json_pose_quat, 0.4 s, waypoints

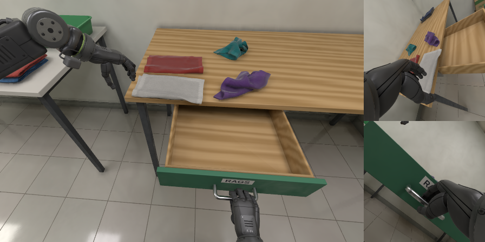R 300 -133 699, 67 0 -74, 74 0 67, 10, tips 13 29 104, 18 52 105, 3 51 105, -11 53 103, -22 57 92. L 540 213 930, 6 -6 -100, -64 76 -8, 49, tips 12 -9 105, 18 -70 106, 4 -71 105, -10 -71 102, -23 -72 92. Base. Head 4 48. Camera 131 6 1224, 66 5 -75, 7 -100 0
{"right": {"position": [0.300, -0.133, 0.699], "rotation": [0.252, 0.660, 0.660, 0.255], "gripper": 0.010, "thumb": [0.013, 0.029, 0.104], "index": [0.018, 0.052, 0.105], "middle": [0.003, 0.051, 0.105], "ring": [-0.011, 0.053, 0.103], "little": [-0.022, 0.057, 0.092]}, "left": {"position": [0.540, 0.213, 0.930], "rotation": [0.016, -0.344, 0.938, -0.039], "gripper": 0.049, "thumb": [0.012, -0.009, 0.105], "index": [0.018, -0.070, 0.106], "middle": [0.004, -0.071, 0.105], "ring": [-0.010, -0.071, 0.102], "little": [-0.023, -0.072, 0.092]}, "base": [0.000, 0.000, 0.000], "head": [0.071, 0.839]}

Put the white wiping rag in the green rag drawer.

{"right": {"position": [0.299, -0.133, 0.699], "rotation": [0.251, 0.660, 0.661, 0.254], "gripper": 0.038, "thumb": [0.013, 0.014, 0.105], "index": [0.018, 0.065, 0.105], "middle": [0.003, 0.065, 0.105], "ring": [-0.010, 0.065, 0.102], "little": [-0.023, 0.067, 0.091]}, "left": {"position": [0.540, 0.212, 0.930], "rotation": [0.017, -0.346, 0.937, -0.041], "thumb": [0.013, -0.008, 0.105], "ring": [-0.010, -0.070, 0.102]}, "head": [0.071, 0.841]}
